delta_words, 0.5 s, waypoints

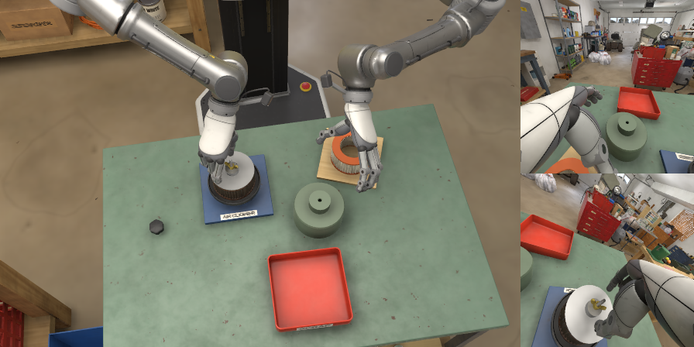R -122 1097 594, 0 100 -1, -37 -1 -93, 39, tips 12 13 134, 16 89 135, 7 47 80, -11 44 71. L 132 1091 591, -47 82 -32, -56 0 83, 104, tips 8 20 127, 25 -134 119, 7 -135 120, -11 -135 116. Base. Camera 1236, -3 89 46, 100 4 0

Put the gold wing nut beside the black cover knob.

R right 5 up 2 away 8 tipnear 3 tipleft 1 close 1t500501500i500500500m501500499r500500500 L right 1 tipaway 0t499513492i500499500m500500499r500500500 B500500500
